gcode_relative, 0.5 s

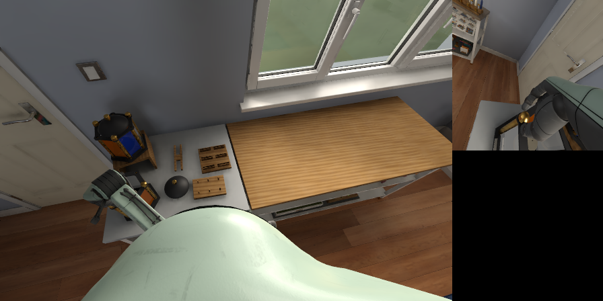R 430 406 931, 0 0 -100, 46 89 0, 14, tips 12 32 149, 30 77 150, 8 54 84, -13 50 74. Base. Camera 101 -13 1667, 56 -10 -82, -18 -98 0

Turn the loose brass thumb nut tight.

G91 G1 X0.0 Y0.0 Z0.0 A0.0 B0.0 C0.0 S0.0
M100 (thumb) 6.3 13.3 -0.9
M100 (index) -2.6 -14.5 -1.9
